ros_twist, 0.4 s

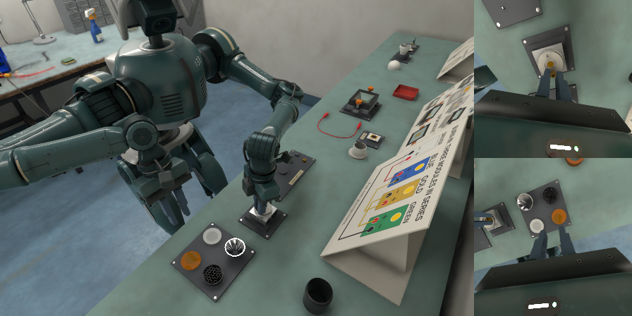R 353 -271 158, 33 -4 -94, -13 -99 -1, 24. L 451 -85 71, -1 -1 -100, 87 -48 0, 12. Base. Camera 714 -489 671, -48 58 -66, 79 62 -3

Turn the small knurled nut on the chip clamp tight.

right_twist: {linear: {x: 0.000, y: 0.000, z: 0.000}, angular: {x: 0.00, y: 0.00, z: 0.00}}
right_gripper: {position: 0.024}
left_twist: {linear: {x: -0.002, y: 0.000, z: 0.001}, angular: {x: 0.01, y: -0.01, z: -1.94}}
left_gripper: {position: 0.008}
cmd_vel: {linear: {x: 0.000, y: 0.000}, angular: {z: 0.000}}
